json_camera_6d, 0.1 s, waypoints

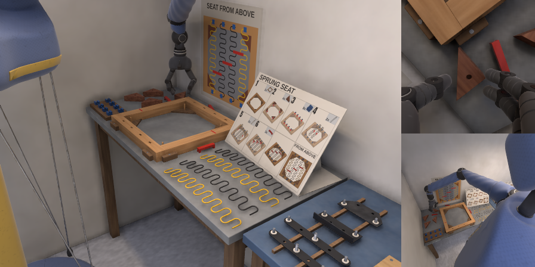R -99 -218 1875, -1 89 45, -100 -3 5, 53, tips 0 -39 177, 15 37 178, -15 37 178. Base. Camera 696, 0 -89 -45
{"arm": {"position": [-0.099, -0.218, 1.875], "rotation": [-0.060, 0.448, -0.892, -0.998, -0.033, 0.051], "gripper": 0.053, "thumb": [0.000, -0.039, 0.177], "index": [0.015, 0.037, 0.178], "middle": [-0.015, 0.037, 0.178]}, "base": [0.000, 0.000, 0.000]}

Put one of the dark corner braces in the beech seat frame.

{"arm": {"position": [-0.100, -0.199, 1.884], "rotation": [-0.057, 0.448, -0.892, -0.998, -0.036, 0.046], "gripper": 0.054, "thumb": [0.000, -0.039, 0.177], "index": [0.015, 0.037, 0.178], "middle": [-0.015, 0.037, 0.178]}, "base": [0.000, 0.000, -0.001]}
